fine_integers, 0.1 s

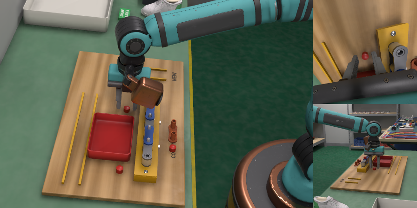R 721 -121 38, 0 0 -100, -92 39 0, 34. Camera 1132 929 972, -33 -70 -63, -93 35 10
72060,-12065,3846,-17357,26155,11,3388

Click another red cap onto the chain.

72055,-12015,2937,-17357,26155,9,3388
